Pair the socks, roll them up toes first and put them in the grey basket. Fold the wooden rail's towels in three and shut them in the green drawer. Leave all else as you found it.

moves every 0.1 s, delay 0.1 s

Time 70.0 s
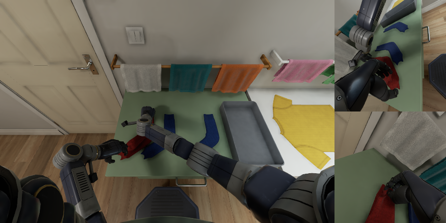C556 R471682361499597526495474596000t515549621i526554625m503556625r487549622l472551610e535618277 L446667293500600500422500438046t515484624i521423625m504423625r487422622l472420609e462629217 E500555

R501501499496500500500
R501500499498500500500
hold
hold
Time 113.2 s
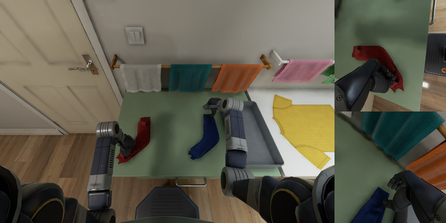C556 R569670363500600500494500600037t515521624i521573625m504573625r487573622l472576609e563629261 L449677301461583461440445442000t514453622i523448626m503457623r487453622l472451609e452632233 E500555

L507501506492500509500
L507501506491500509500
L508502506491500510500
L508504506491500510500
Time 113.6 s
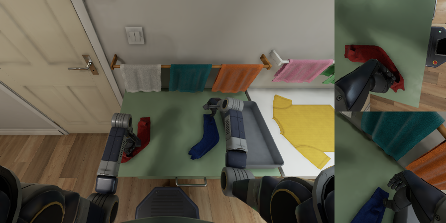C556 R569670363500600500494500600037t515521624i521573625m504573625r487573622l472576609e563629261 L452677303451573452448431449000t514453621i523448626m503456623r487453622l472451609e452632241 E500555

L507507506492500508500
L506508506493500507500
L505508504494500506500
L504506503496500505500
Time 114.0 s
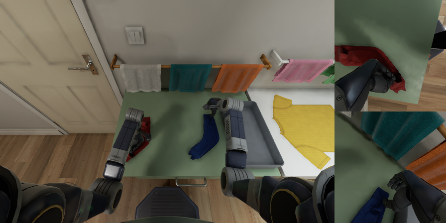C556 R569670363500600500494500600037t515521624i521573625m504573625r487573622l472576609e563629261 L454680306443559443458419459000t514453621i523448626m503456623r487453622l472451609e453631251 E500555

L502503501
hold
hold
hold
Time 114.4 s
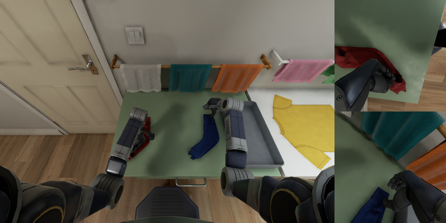C556 R569670363500600500494500600037t515521624i521573625m504573625r487573622l472576609e563629261 L455681306441556442460417461000t514453621i523448626m503456623r487453622l472451609e454630254 E500555

L500500500502500498500t505477488i496522490m502504498r500499500l500499500
L500500500504500496500t503488495i497513495m501499500r500497500l500496501
L500500499506501494500t501506502i498499499m500491502r500490500l500493500
L500501499507501493500t501509503i498497499m499492501r500492500l500494500
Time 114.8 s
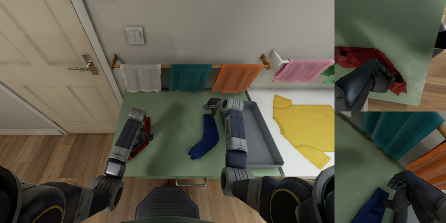C556 R569670363500600500494500600037t515521624i521573625m504573625r487573622l472576609e563629261 L455681307443561444457421457000t514452621i523447626m505454623r487451622l472449609e454631253 E500555

L500501500508500491500t501518503i498491498m500488501r500492500l500489500
L500500501509500490500t500515503i498498497m500491502r500497500l500495500
L500500500509500491500t500515501i499492499m500488501r500491500l500492500
L501500500509500491500t500504500i500497500m500493501r500494500
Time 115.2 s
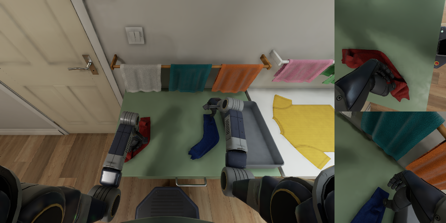C556 R569670363500600500494500600037t515521624i521573625m504573625r487573622l472576609e563629261 L456682308452574453447433448011t515467624i521440624m504443625r487442622l472439609e453632246 E500555

L501499501509500491500t500505500i501494501m500491501r500491500l500492500
L501499501508500491500t500502500r500495500
L501500501508500491500t500505500i500494501m500493500r500494500l501493500
L502500501509500492500t500503500i500497500m500497500r500497500l501497500
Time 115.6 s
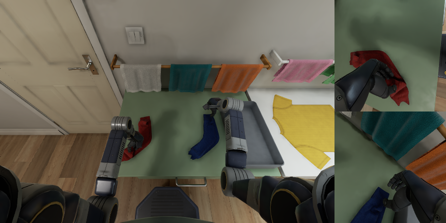C556 R569670363500600500494500600037t515521624i521573625m504573625r487573622l472576609e563629261 L457682309463586464439448440024t515473624i521434625m504434626r487432622l472431609e452632239 E500555

L502499501509500492500t500506500i500494500m500492500r500494500l500494500
L501499500508500491500t500503500i500496500m500495500r500497500l500497500
L500500499508500491500t500506500i500493500m500494500r500495500l500494500
L500500499509500491500t500503500i500497500m500498500l500497500
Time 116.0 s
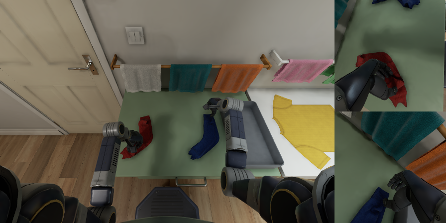C556 R569670363500600500494500600037t515521624i521573625m504573625r487573622l472576609e563629261 L458683310477595477432467434037t515479624i521427625m504426625r487427622l473425609e452632230 E500555

L500501499509500490500t500505500i500496500m500496500r500496500l500496500
L500500499509500490500i500497500r500497500l500497500
L500500499509500491500t500504500i500497500m500497500r500497500l500497500
L500501499509500491500t500503500i500497500m500497500r500497500l500497500
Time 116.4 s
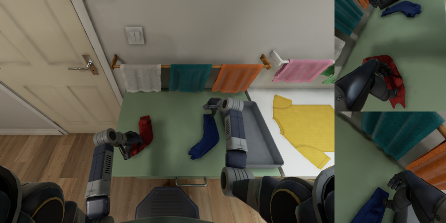C556 R569670363500600500494500600037t515521624i521573625m504573625r487573622l472576609e563629261 L459683310489599489429485431045t515483624i521423625m504423625r487423622l472420609e453631225 E500555

L499500499509499491500
L498500499508499492500t500502500i500498500m500498500r500498500l500498500
L499500498506500493500
L500501498504500495500i500499500
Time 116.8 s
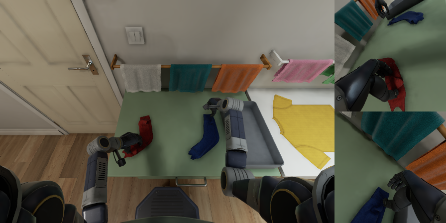C556 R569670363500600500494500600037t515521624i521573625m504573625r487573622l472576609e563629261 L459683311503600503429504430051t515486624i521420625m504420625r487420622l472418609e455630219 E500555

L500501499502500498500
hold
hold
L500499499
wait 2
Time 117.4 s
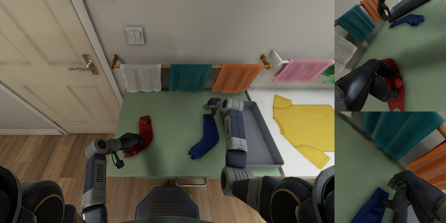C556 R569670363500600500494500600037t515521624i521573625m504573625r487573622l472576609e563629261 L459683311505600505429507430051t515486624i521420625m504420625r487419622l472417609e455630219 E500555

L499496498500501500500t500499500i500501500m500501500r500501500l500501500
L498492498499502501500t500497500i500503500m500503500r500503500l500503500
L497489498498503502500t501494500m500501500r500506500l500506500
L496488497498504503500t500497500i500503500m500503500r500503500l500503500
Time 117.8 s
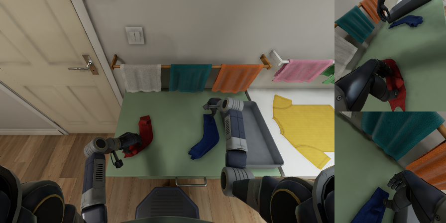C556 R569670363500600500494500600037t515521624i521573625m504573625r487573622l472576609e563629261 L459681310504600503427505431048t515485624i521422625m504422625r487421622l472420609e455630219 E500555

L494491495498505503500t500495500i500503500r500505500l500505500
L491495494497505503500t501487498i500508499m500505499
L487498493498505503500t500499500i500502500m500502500
L484500491499506502500t500491498i500505499m500504499r500504500l500504500
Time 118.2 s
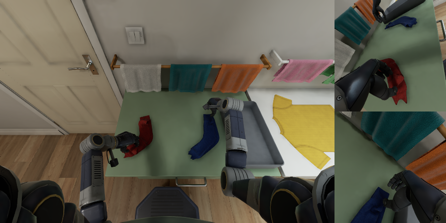C556 R569670363500600500494500600037t515521624i521573625m504573625r487573622l472576609e563629261 L454678308499600500422499438033t516475624i521428625m504426625r487427622l472425609e455631222 E500555

L485502491498506502500t499501501i500501501m500502501
L487503493498505502500t500498501i500503501m500504501r500504500l500503500
L492505496499504501500t500501501i500503501m500504501
L497508498500503500500t500498500i500502500m500501500
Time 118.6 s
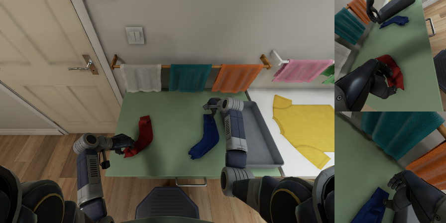C556 R569670363500600500494500600037t515521624i521573625m504573625r487573622l472576609e563629261 L449679305496600498418496443030t515474624i521430626m504429626r487431622l472429609e455631224 E500555

L501510500t500500499i500501500m500503500
L502512501501500499500t500501500
L503509501502500498500t500501500
L504506501502500497500
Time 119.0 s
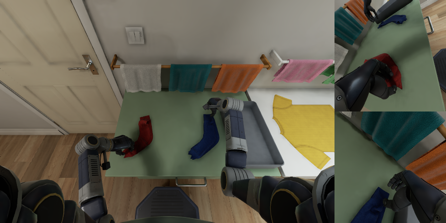C556 R569670363500600500494500600037t515521624i521573625m504573625r487573622l472576609e563629261 L450684306498600499416498445027t515474624i521432626m504432626r487432622l472429609e455631225 E500555

hold
Lm500499500
Lm500498500
L500501499500500500500
Lm500498500
L500502499i500499499
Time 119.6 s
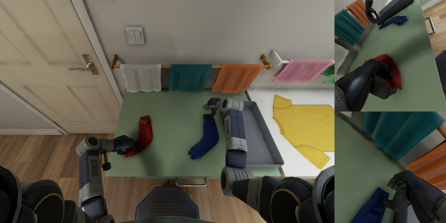C556 R569670363500600500494500600037t515521624i521573625m504573625r487573622l472576609e563629261 L450685306500600500417500445027t515474624i521433626m504433625r487432622l472429609e455631225 E500555

Lm500498501
L500502499i500499500
hold
L500503499m499497501
hold
Li500498501m499496502
Lm500496502
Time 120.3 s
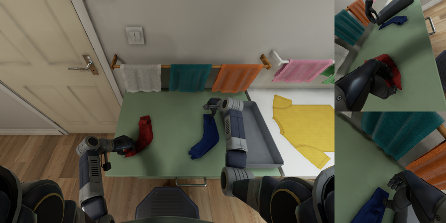C556 R569670363500600500494500600037t515521624i521573625m504573625r487573622l472576609e563629261 L450685307501600501417501445026t515474624i521433625m504433625r487432622l472429609e455631225 E500555

hold
Lm500496502
hold
L500502499498500502500i500497500
L500502499497500504500i500499500m500497501r500502500l500503500
L501501499496500506500m500498501r500500499l500501500
L501501500495500506500i500498500r500502500l500502500
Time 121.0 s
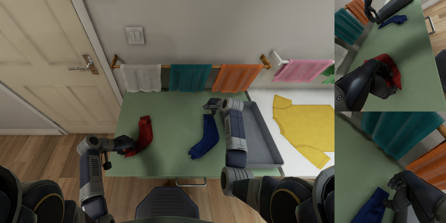C556 R569670363500600500494500600037t515521624i521573625m504573625r487573622l472576609e563629261 L450685307498600499417498445027t515474624i521432625m504433625r487432622l472430609e455631225 E500555

L501501500496500505500t500495499i500501500m500500501r500504500l500504500
L502501499497500504500t500497500i500502500m500502500r500502500l500502500
L501502499t500494499m500501500r500503500l501503500
L501502499500500500500t501485496i500507498m500503499r500502500l501502500
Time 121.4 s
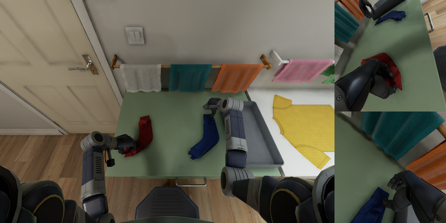C556 R569670363500600500494500600037t515521624i521573625m504573625r487573622l472576609e563629261 L451685307491599494417489445021t515471624i521435625m504435624r487436621l472433609e454631226 E500555

L500502498503500496500t500499500i500499500m500499501
L498502498504499493500t501493498i500503499m500501500r500502500l500502500
L497502498504499493500t499508503i500498502m500499502r500498500l500498500
L498502497504500493500t500500501i500499501m500499501r500501500l500501500
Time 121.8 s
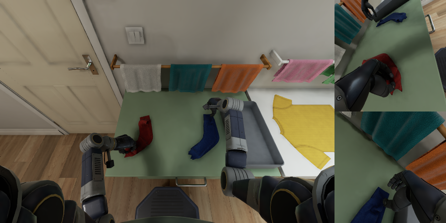C556 R569670363500600500494500600037t515521624i521573625m504573625r487573622l472576609e563629261 L451685307498600498417497445011t516464622i521438624m504436624r487438622l473436609e455631225 E500555

L498502498504500494500t501494498i500502499m500501500l500502500
L499502498503500496500t500504501i500498501m500499501r500498500l500498500
hold
Lt499508502i500496502m500498502
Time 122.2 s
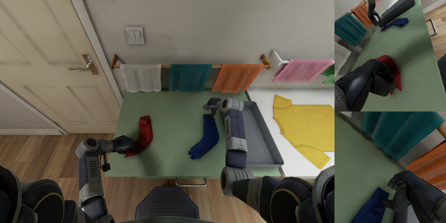C556 R569670363500600500494500600037t515521624i521573625m504573625r487573622l472576609e563629261 L451685307505600504417506445013t516465623i521437625m504437624r487437622l473435609e456631224 E500555

Lt500504501
L499502499t500503500m500498501
Lt500503500m500498501
Lt500503500
Lm500497502
L500503499t500503501i500498500
hold
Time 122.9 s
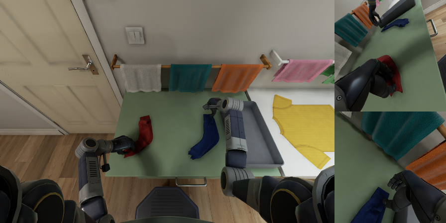C556 R569670363500600500494500600037t515521624i521573625m504573625r487573622l472576609e563629261 L451685307505600504417507445020t515471624i521435626m504437625r487435622l473433609e455631225 E500555

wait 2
Lt500502500i501500500m500498501r500501500l500501500
Lt500497499i500502499m500500501r500506500l500507500
Lt500493498i500504499m500502499
L500503499t500499500i500501500m499500500
L501503499t501492498i500504499m500502499
Lt502485495i499508497m500504499r500501500
